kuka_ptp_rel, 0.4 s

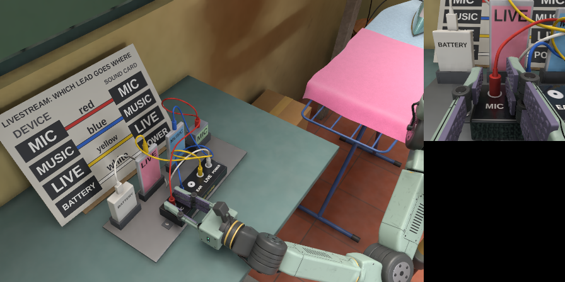R joints -106 48 52 92 81 46 47, 652 529 65, 100 7 0, 7 -100 1, 28. Torso joints 574. Base. Camera 264 913 810, 42 -57 -71, -80 -60 1

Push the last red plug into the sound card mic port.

PTP_REL {A1 -5.49, A2 1.83, A3 -2.14, A4 4.68, A5 -3.41, A6 6.32, A7 -3.51}
